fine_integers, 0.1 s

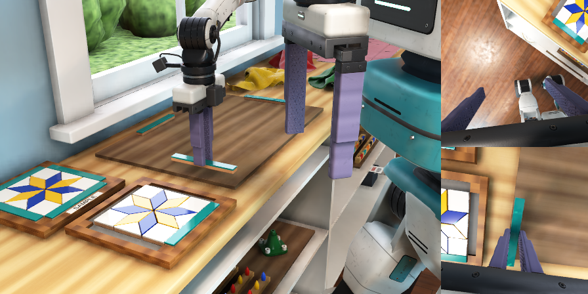R 400 -252 56, -1 0 -100, -68 -74 1, 18. L 340 180 252, 0 0 -100, 0 -100 0, 128. Base. Camera 571 701 485, -20 -90 -39, -97 22 -2
40028,-25221,5554,29217,-11354,-134,1849,33999,17986,25178,-31402,3,-9,12800,0,0,0

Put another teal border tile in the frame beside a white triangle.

43320,-21325,5508,29283,-11349,-52,1255,34010,17972,25159,-31416,2,3,12800,-3,1,1
